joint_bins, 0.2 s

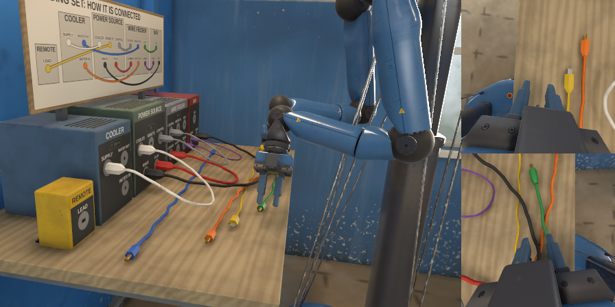R joints -26 -20 119 -30 -106 98, 307 -218 73, 10 -50 -86, -98 -20 0, 30. L joints -23 -24 122 -30 -105 100, 281 251 69, 6 49 -87, 99 -13 0, 30. Torso joints 789. Base. Camera 231 1140 427, 16 -95 -26, -98 -18 5

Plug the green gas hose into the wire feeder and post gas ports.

125 129 127 127 125 130 82 132 127 128 129 131 125 82 128 132 96 128
